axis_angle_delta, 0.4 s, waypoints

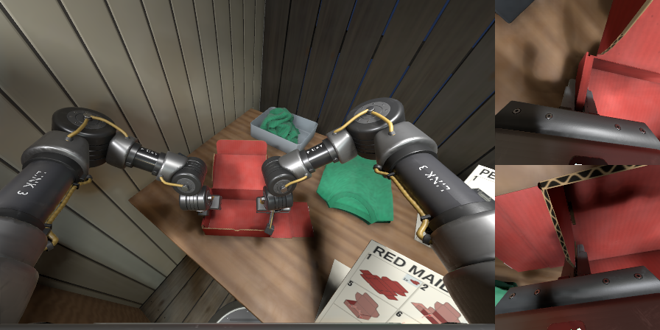R 476 -85 21, 31 0 -95, 0 100 0, 2. L 498 146 24, 42 -1 -91, -4 -100 0, 10. Base. Head 0 48. Camera 123 0 664, 68 0 -74, 0 -100 0

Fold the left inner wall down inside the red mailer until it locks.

right position: 0.3 0.0 -0.2; rotation: -0.12 0.57 0.81 0.1; gripper: 0.0
left position: 0.4 0.0 -0.2; gripper: 0.9
base: 0.0 0.0 -0.1
